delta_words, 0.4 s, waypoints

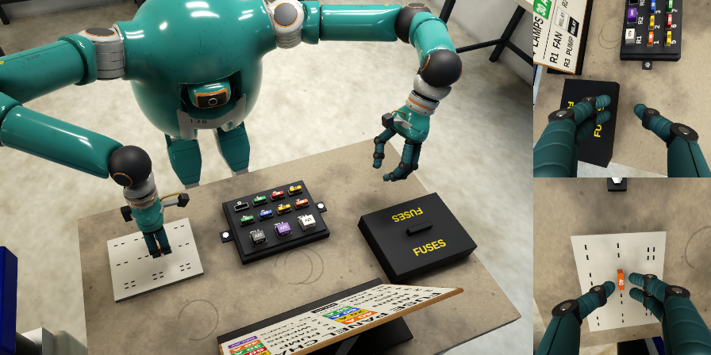R -221 757 406, 3 99 -9, 34 -10 -94, 18, tips 0 -18 145, 12 17 146, -12 17 146. L 274 665 543, -29 90 -33, -39 21 90, 32, tips 0 25 146, 12 -24 147, -12 -24 147. Base. Camera 814, 1 79 61, 100 -1 0

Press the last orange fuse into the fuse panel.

R down 15 away 1 tipaway 0 close 14t500508500i500494500m500494500 L right 0 open 1t500500500i500500500m500500500 B500500500
